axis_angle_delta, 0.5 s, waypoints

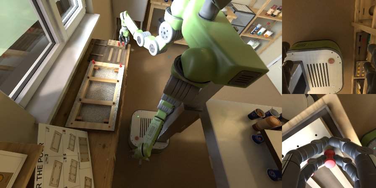R 392 -650 842, 0 0 -100, -87 50 0, 0, tips 19 -6 146, 18 7 146, -18 14 147, -18 -11 147. L 148 348 572, 0 0 -100, 99 -11 0, 126, tips 18 74 147, 18 -74 147, -18 -74 147, -18 74 147. Base. Camera 279 508 1636, -9 -57 -82, -99 -5 14

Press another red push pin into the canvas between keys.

right position: 0.6 1.8 4.8; thumb: 0.0 0.3 -0.1; index: 0.0 -0.4 -0.2; middle: 0.0 -0.7 -0.2; ring: 0.0 0.6 -0.3
base: 0.0 0.0 0.0
